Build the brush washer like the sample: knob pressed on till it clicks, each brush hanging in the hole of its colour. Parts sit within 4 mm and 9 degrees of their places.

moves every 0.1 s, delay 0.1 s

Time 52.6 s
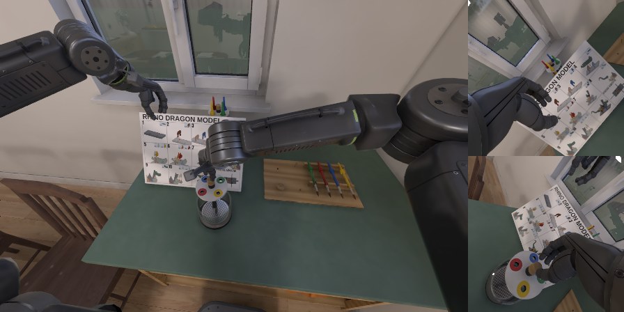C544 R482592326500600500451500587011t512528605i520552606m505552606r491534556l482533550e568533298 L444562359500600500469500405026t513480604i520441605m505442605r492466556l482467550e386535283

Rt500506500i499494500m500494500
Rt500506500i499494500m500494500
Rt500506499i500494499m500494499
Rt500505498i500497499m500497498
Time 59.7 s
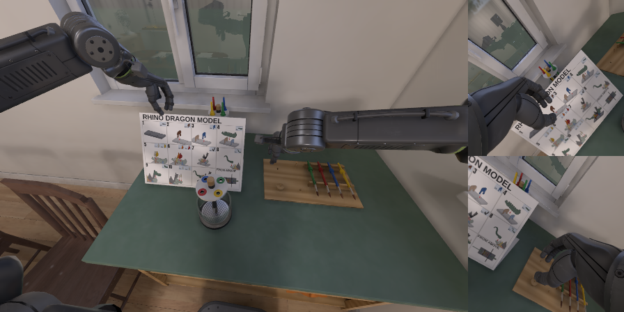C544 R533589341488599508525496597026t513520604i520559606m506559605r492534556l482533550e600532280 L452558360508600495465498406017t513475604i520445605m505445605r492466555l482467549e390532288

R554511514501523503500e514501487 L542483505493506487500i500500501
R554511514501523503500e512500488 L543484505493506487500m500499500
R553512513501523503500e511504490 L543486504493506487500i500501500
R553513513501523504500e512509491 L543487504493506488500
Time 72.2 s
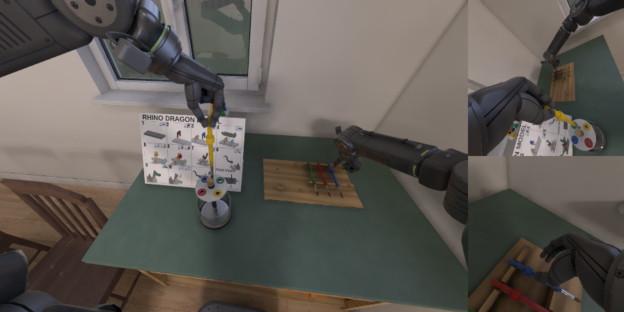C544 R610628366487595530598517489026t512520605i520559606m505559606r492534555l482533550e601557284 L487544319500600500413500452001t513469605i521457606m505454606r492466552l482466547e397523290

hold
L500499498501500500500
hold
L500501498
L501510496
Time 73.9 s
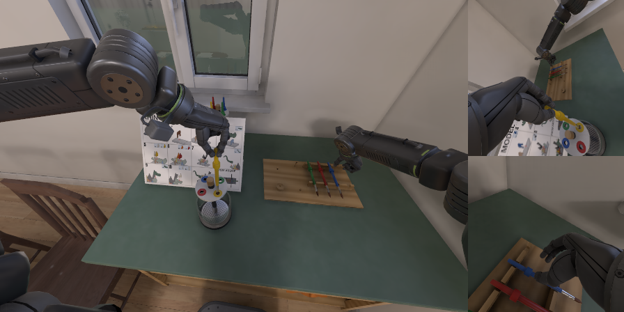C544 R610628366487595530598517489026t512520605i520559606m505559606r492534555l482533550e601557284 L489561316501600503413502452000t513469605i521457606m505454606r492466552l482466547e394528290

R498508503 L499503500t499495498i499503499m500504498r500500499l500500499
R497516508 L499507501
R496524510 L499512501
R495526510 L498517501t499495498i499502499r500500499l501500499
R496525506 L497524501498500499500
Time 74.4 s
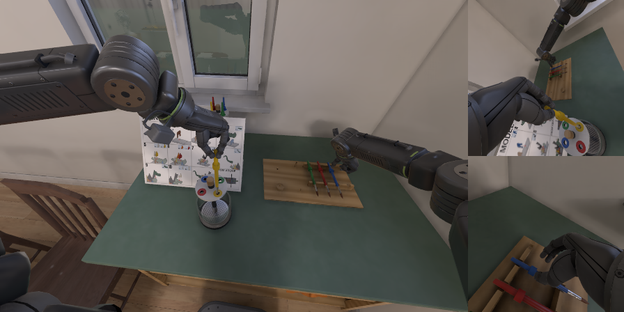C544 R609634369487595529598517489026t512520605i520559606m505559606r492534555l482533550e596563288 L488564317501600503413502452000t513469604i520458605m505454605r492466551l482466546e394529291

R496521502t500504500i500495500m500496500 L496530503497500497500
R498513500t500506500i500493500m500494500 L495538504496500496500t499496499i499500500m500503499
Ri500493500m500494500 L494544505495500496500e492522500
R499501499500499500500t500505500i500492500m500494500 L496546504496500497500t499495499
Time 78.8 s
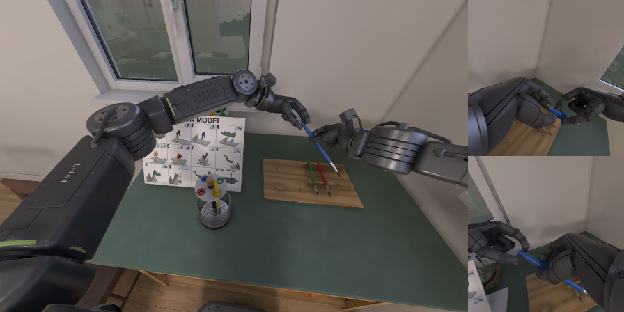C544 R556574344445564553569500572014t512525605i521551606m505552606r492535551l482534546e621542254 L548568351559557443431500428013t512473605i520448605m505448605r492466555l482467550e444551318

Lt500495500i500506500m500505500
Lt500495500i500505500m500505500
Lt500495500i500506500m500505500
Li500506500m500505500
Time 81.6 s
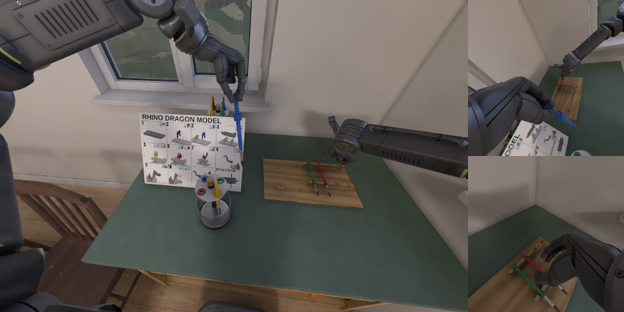C544 R591613363480590539598518510026t513520605i520558605m506559605r492534555l482532550e607547277 L494539334515598484421502439001t512468605i520455606m505453605r491466552l482467547e405521296

R520540515488516498500 L446506489515504513500
R516534512491513498500 L457513492511503511500
R510527508494509499500 L471515494507502508500
R506518504497505499500 L485512496504502505500
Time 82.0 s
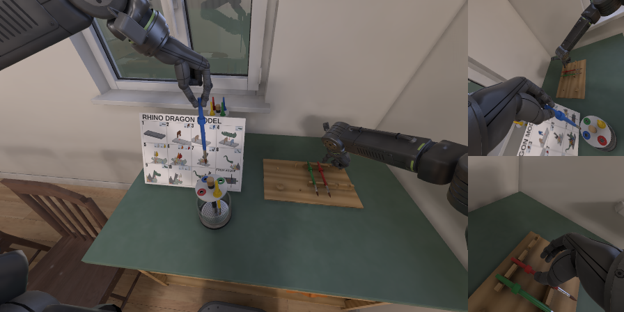C544 R597625367487594530598517491026t513520605i520558605m506559605r492534555l482532550e598555286 L478542332502600499418501442001t512468605i520455606m505453605r491466552l482467547e395525289

hold
R501503499
L500500498
hold
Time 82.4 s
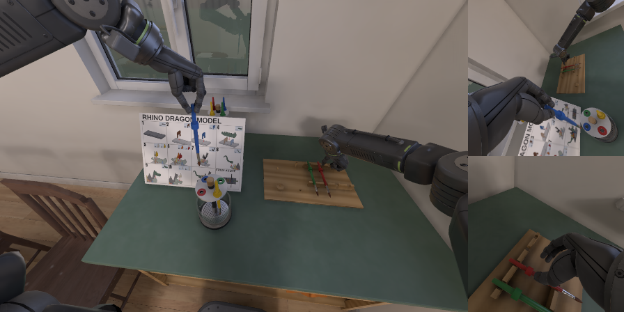C544 R598628368488595529598516489026t513520605i520558605m506559605r492534555l482532550e596556287 L476544332500600500418500443001t512468605i520455606m505453605r491466552l482467547e393526288

Lt501496499l500500499
L500501499
L501510497501500499500
L502520494503500499500
L503529491504500498500
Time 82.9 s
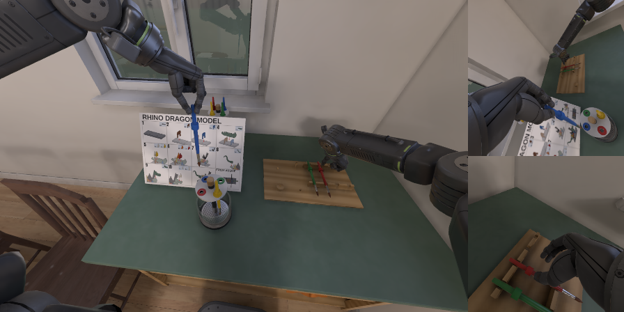C544 R598628368488595529598516490026t513520605i520558605m506559605r492534555l482532550e596556287 L476546331500600501418501443001t513468605i520455606m505453605r491466552l482467547e392527288

L504531490504500498500
L503528492503500498500e493510496
L502523495
L500519498
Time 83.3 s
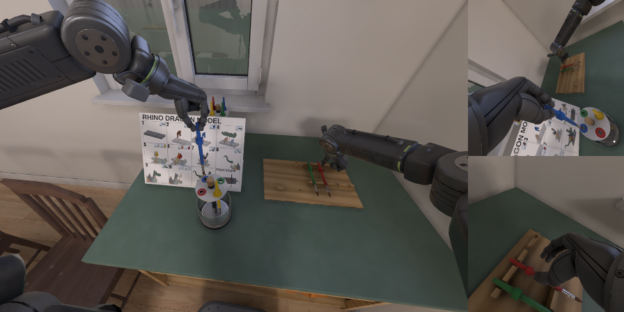C544 R598628368488595529598516490026t513520605i520558605m506559605r492534555l482532550e596556287 L478556329502600505418505443001t513468605i520455606m505453605r491466551l482467546e390531287

L500516499
L499511499
hold
hold
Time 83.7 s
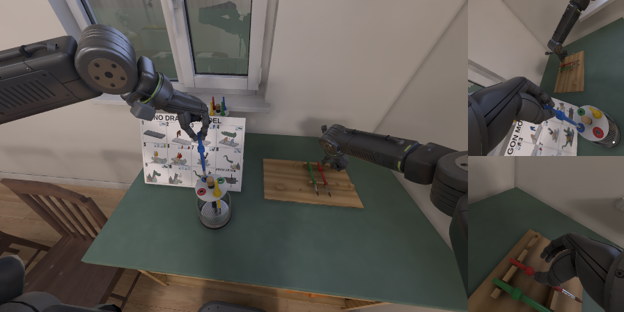C544 R598628368488595529598516490026t513520605i520558605m506559605r492534555l482532550e596556287 L478561329503600505418505443001t513468605i520455606m505453605r491466551l482467546e389533286

hold
hold
R500508503500501500500 L500502500t501495499i499503499
R500517507 L500506502i499503498r500499499
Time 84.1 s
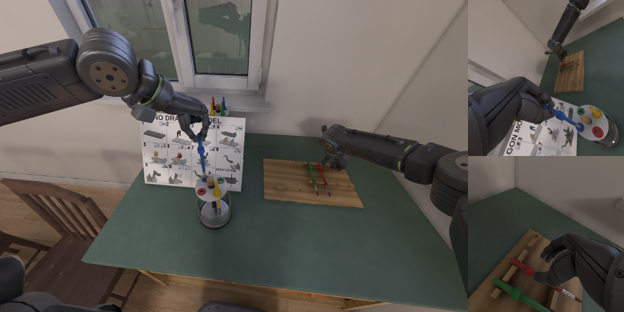C544 R598628368488595529598516489026t513520605i520558605m506559605r492534555l482532550e596557288 L477561329503600505418505443001t513468605i520455606m505453605r491466551l482467546e389533287

R499524509 L499512502t501494498i499504498m500503498
R498526509 L498517502
R497525506 L497523502499500499500m500503499l500500499
R497521502t500504500i500498500m500497500 L497529502498500498500
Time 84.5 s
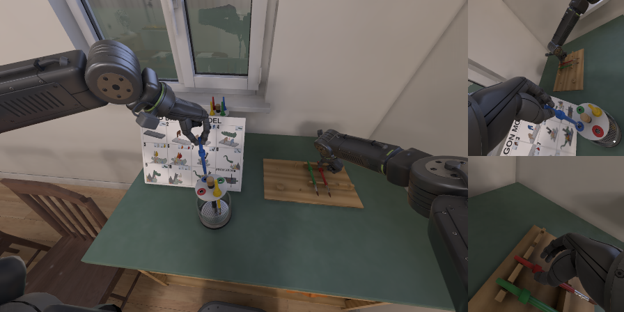C544 R597637371488595529598516489026t513520605i520558605m506559605r492534555l482532550e590563291 L477567330503600505418505443001t513468604i520455605m505454605r491465551l482466546e388535287

R498513500t500507500i500496500m500495500 L496539504496500497500
Ri500496500m500494500 L495546505496500496500e496517500
Rt500506500i500496500m500494500 L496550504496500497500
Rt500501500i500495500m500494500 L500500501500500500500
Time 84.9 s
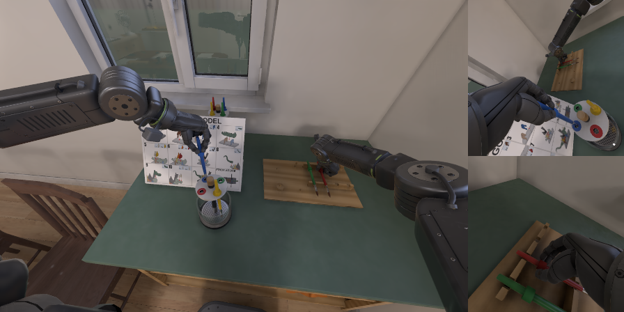C544 R597640373488595530598516489016t513525605i520554605m506553606r492534555l482532550e588567294 L476574333507600503418508443002t514470604i520456605m505454602r491465551l482467546e386539288

Rm500499499 L501501505500500500500
Ri500495500
Rt500508498i500499500m500497499
Rt501509498i500499499m500496499r500500498l501501498 Lt499493498m500504498
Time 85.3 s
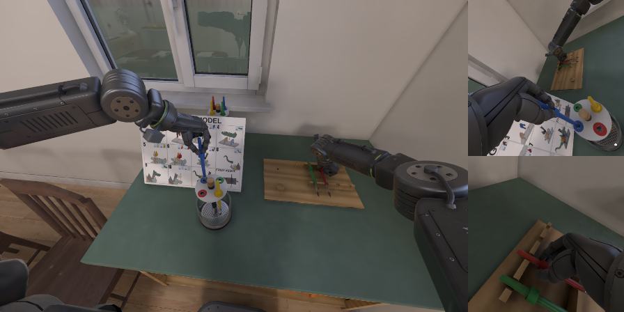C544 R597641371488595529598516489014t512525605i520551606m506552605r492534555l482532550e589566291 L476574332507600502418507443002t514469605i520456605m505453605r491465551l482467546e386539285

hold
Ri499497499m499496499r500500497
Rt500507498l500500498
Rr500500498
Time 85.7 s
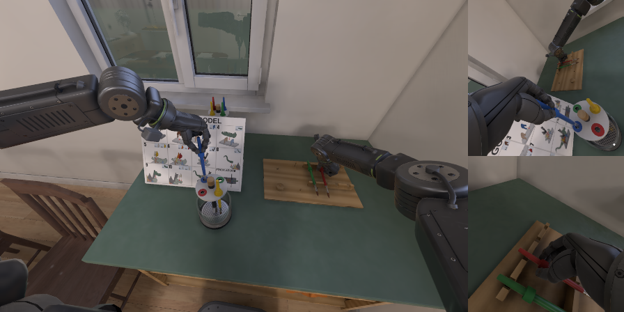C544 R597641372488595529598516489013t513527605i520552605m505551606r492534552l482533548e589566292 L476573332507600503418508443002t514469605i520456605m506454605r491465551l482467546e386539286

Rm500496498l500500498 L500501499i499502500m499504498
R500498498 L499504499
Rr500501499 L499508499
L499512500
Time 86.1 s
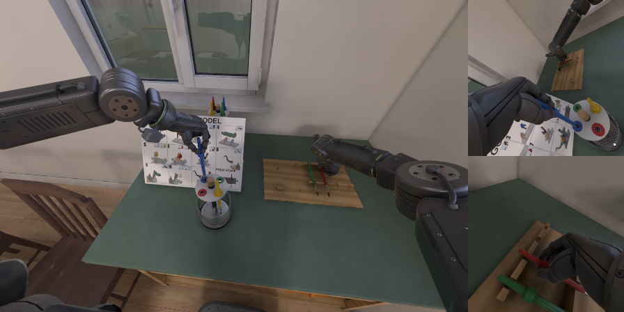C544 R597641372488595529598516489012t513526605i519552606m505551605r492534551l482533546e589566292 L476575332507600503418508443002t514469605i520456606m505454605r491465551l482467546e386540286

L499515499
L500514499
L500512498
L500511498
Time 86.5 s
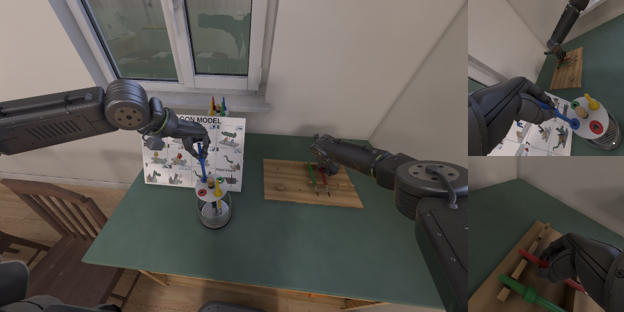C544 R597641372488595529598516489012t513526605i519552606m505551605r492535550l482533546e589566292 L476580332507600503418508443002t514469605i520456606m505454605r491465551l482467546e386541286

L500509498
L500506499
hold
hold
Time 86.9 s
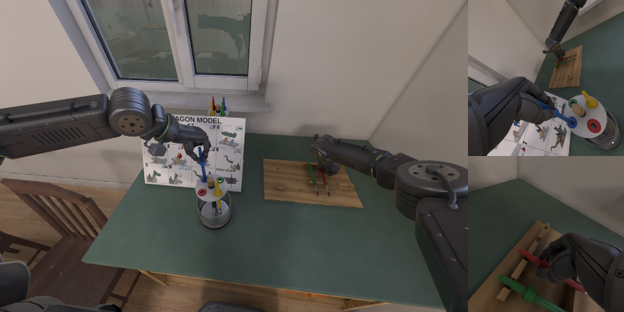C544 R597641372488595529598516489012t513526605i519552606m505551605r492535550l482533546e589566292 L476582332507600503418508443002t514469605i520456606m505454605r491465551l482467546e386542286

hold
L500511498
R500498498 L500523498
R500493498 L500534498e499509502
R500486499 L500537498
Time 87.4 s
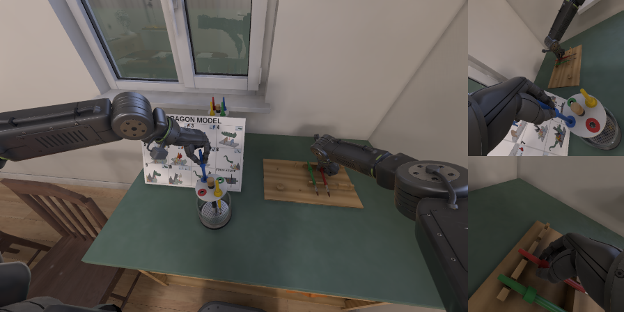C544 R597640372488595529598516489012t513526605i519552606m505551605r492535550l482533546e589566292 L476587332507600503418508443002t514469605i520456606m505454605r491465551l482467546e385545286

R499479498500499500500 L500533498
R497475497501498500500 L500526498t499496499i500501499m500503499
R493473494503496501500 L500515498t500499500i500501500m500501500
R489472492505493501500 L500506499501499500500t500501500i500499500m500499500
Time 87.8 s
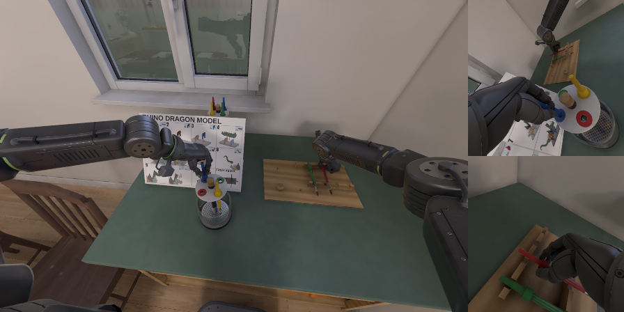C544 R596634371488595530598516490012t513526605i519552606m505551605r492535550l482533546e593561290 L476598332507600503418508443002t514470605i520456605m505454605r491465551l482467546e386548287

R486471489507491501500 Lt500501500i500498500m500499500
R483471488508489501500e523479483 L500500499t500502500i500498500m500498500e501499501
R482471487509488501500e521479483 Lt500502500i500497500m500497500
R481471487509488501500 L500498499t500505500i500493500m500494500r500500501l500500501
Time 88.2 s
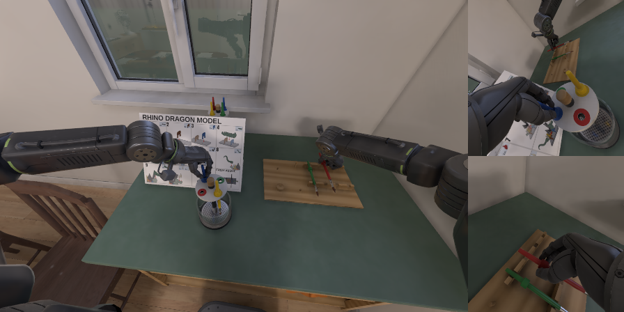C544 R591624368483592536599517502012t513526605i519552606m505551605r492535550l482533546e601553284 L476599332507600503419508443006t514472605i520454606m505452605r491465551l482467546e385548287

R481471486508488501500 L500487498i500491500m500494500r500500502l501501502
R481471486508488502500 L500474498t499504499i500493500l501501503
R482471486508489502500 L501458499500500500500r500500502l501500503
R482472485509489501500 L503448500498500499500r500500502l500500501
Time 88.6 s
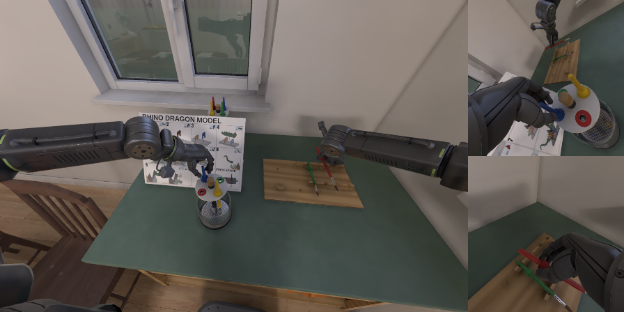C544 R584614364477587543597517518012t513526605i519552605m505551605r492535550l482533546e607548277 L476594332507600503419508443018t514476605i520445605m505446605r491465552l482467548e385545286

R481472485509488501500 L514446503494499496500l500500501
R481472486509488501500 L526450506489499492500l500500501e519479518
R481473486508488501500 L538457510485498489500r500501501
R482473485508488501500 L545464513484497487500
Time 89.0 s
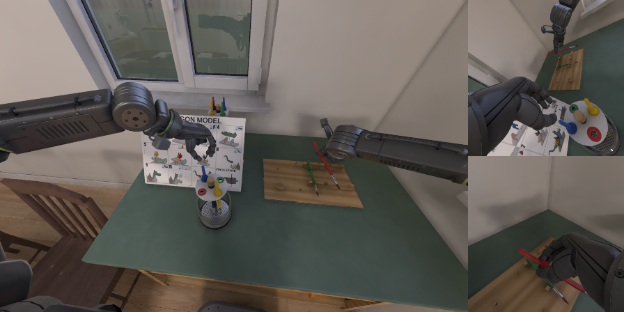C544 R578605361471583548594515531012t513526605i519552606m505551605r492535550l482533546e611546273 L480578333511599497419508441019t513477604i520445605m505445605r491465554l482467549e388540289

R482473484508488501500e510492484 L549471516483497487500
R481472484509488502500 L551477517483497486500r500500501
R480472484509488502500 L553484518483497486500
R481473484508489501500 L554489519483496486500
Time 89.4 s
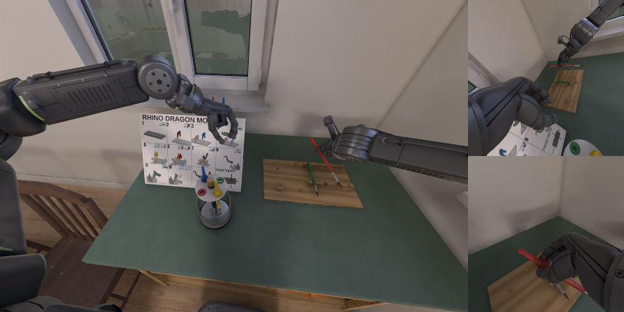C544 R570595355462577551587512547012t513526605i519552606m505551605r492535550l482533546e616544265 L499567339528593475423507437019t513477604i520445605m505445605r491466555l482467550e404537302

R481473484508489501500 L555495520483496487500e546509529
R481473484508488501500 L555498522483496487500e548513527
R482473484509488501500 L555500523484496486500e550517525
R483473484509488501500 L554501523484496486500e551521522
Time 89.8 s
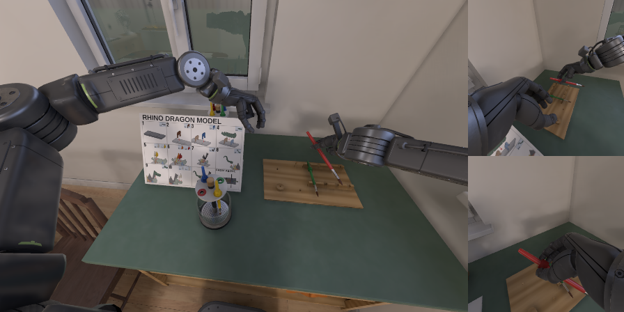C544 R564585350454571553580507560012t513526605i519552606m505551605r492535550l482533546e619543259 L518564345542580458426504433019t513477604i520445605m505445605r491466556l482467550e420540312

R484475485508489501500 L553502523484496487500
R485477487507491501500 L550500523484496487500
R488482489505493501500 L541500520487496489500
R491486492504494501500 L531500515490497492500
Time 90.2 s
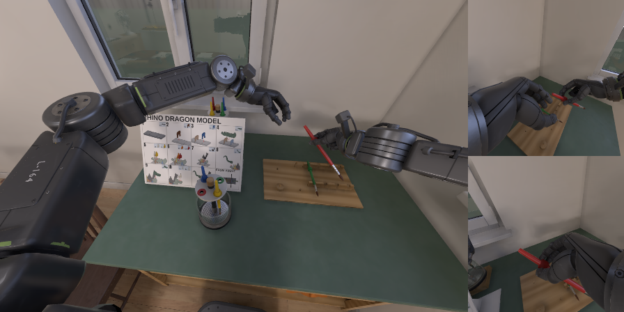C544 R558577345447566553572502569012t513526605i519552606m505551605r492535550l482533546e620542255 L537563353555563446429501430019t513477604i520445605m505445605r491466556l482467550e438547317

R494492494 L517500508494497495500
L507500503
R498498498
hold
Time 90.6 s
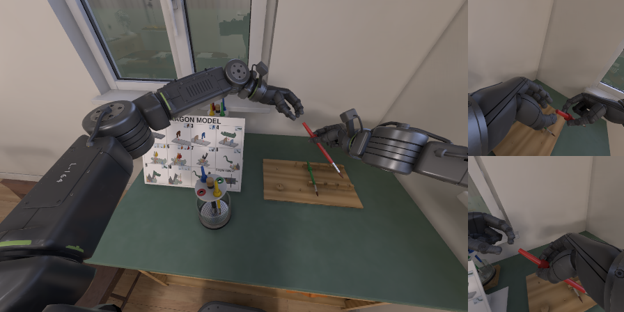C544 R556574344444564553569501572012t513526605i519552606m505551605r492535550l482533546e621543254 L543563356560556443431500428019t513477604i520445605m505445605r491466556l482467550e443550318

hold
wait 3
R498500499 L498499498
hold
L498499499
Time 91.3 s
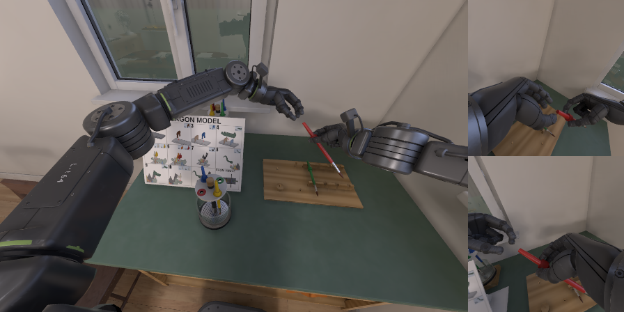C544 R556574344444564553569501572012t513526605i519552606m505551605r492535550l482533546e621543254 L543563356560556443431500427019t513477604i520445605m505445605r491466556l482467550e443550318

hold
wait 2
L506503493500502501500
Rt500506499 L512508487499504502500
Rt500505499 L516511483
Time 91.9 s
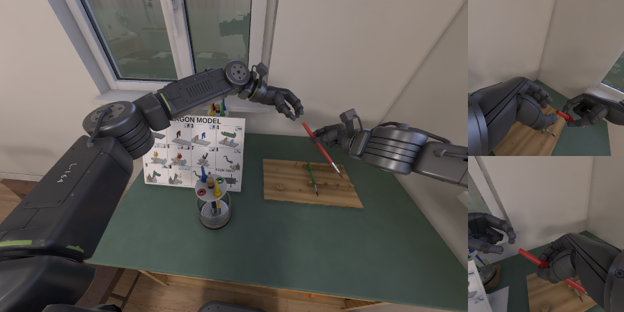C544 R556574344444564553569501572012t513526605i519552605m505551605r492535550l482533546e621543254 L544564355559556442430500428019t513477604i520445605m505445605r491466556l482467550e444550318

R499499499i500497499 L515512484500502502500t500498500i500503500m500503500
L510508488500500501500t500496500i500506500m500505500
Rr499500501l500500501
Lt500496501i500506500m500505500
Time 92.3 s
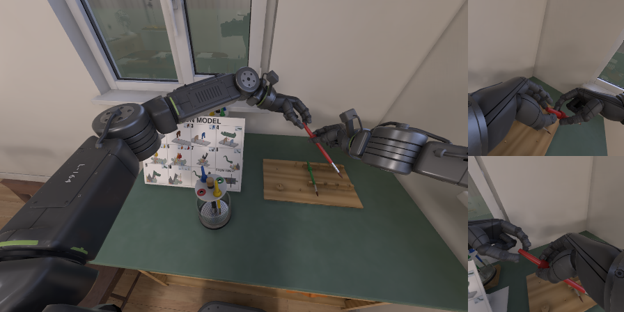C544 R556574344444564553569501572013t512526605i520552605m505551605r492535550l482533546e621542254 L549567351557557441429498430013t513474604i520448606m505449605r491466556l482467550e446551318

L498500499t499497501i500506500m500505500
Lt499496500i500506500m500505500
Lt500494500i500506500m500505500
Lt500493499m500505499
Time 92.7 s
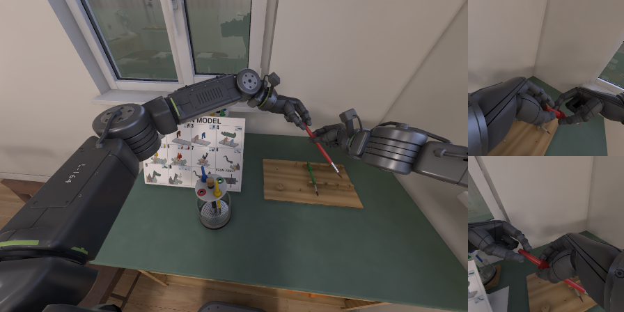C544 R556574344444564553569501572013t512526605i520552605m505551605r491535551l482533547e621542254 L549568350557557441429498430005t513471605i520454606m505454606r491466556l482467550e446551318

Rt500504499i500498499m500498499 Lt500495499i499502499m500502499r500500499
Rt500501500i500499500m500499500 Lt500496498i499502499m500502498r500500498l500500499
R499499499500499500500t500499500i500501500m500501500 Ll500500498
Rt500499500i500502500m500502500 Lr500500498
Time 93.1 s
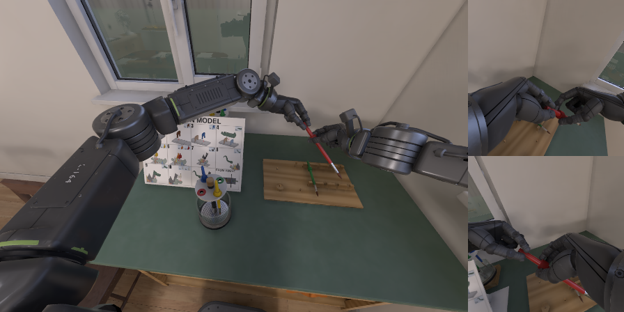C544 R556574344444564553569501572014t512525605i520552605m505551605r491535551l482533547e621543254 L549568350557557441429498430001t513469605i520457606m505455606r491466554l482467549e446551318

Rt500498500i500502500m500502500 Lr500500498l501499498
Rt500498500i500503500m500503500
R500498498t500495500i500505500m500506500r500500501
R506491493t500496499r500500502l500500501
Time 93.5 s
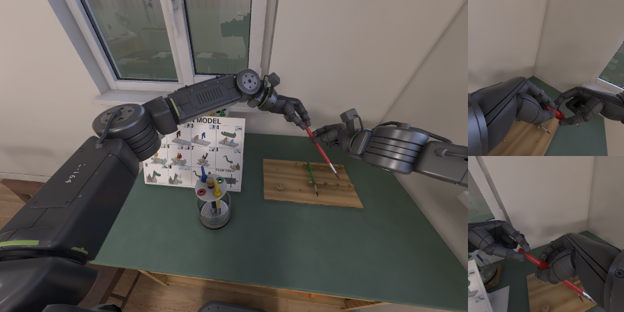C544 R556574344444564552569501573018t512523605i520554605m505553605r491535551l482533547e621543254 L549568350557557441429498430001t513469605i520457606m505455605r491466552l482466547e446551318

R512486488500501499500r500499502e506496483 L497498497501500500500
R519493492497505499500r500499502l500500501 L489493491504501502500e490489500
R521507501493511499500r500500502l500500501 L479486483507502505500
R520522512489515499500r500500502l500500501 L466478475511504508500
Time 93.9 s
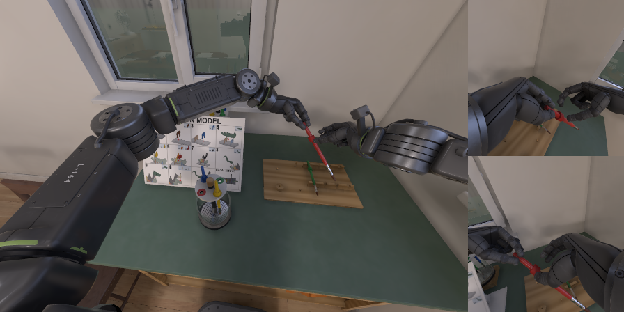C544 R561572341446565553571502571026t512519604i520558605m505558605r491534554l482533548e622542249 L547567349556559442429498430001t513469604i520457606m505455605r492466552l482466547e442548317

R517533519487517499500t500501500l500500501 L456472471514505510500
R515538523486518499500 L450467469516506512500
R515540523486518499500l501500501 L449463469517506513500e458460480
R516541522487518499500 L448462469517506513500e461462477
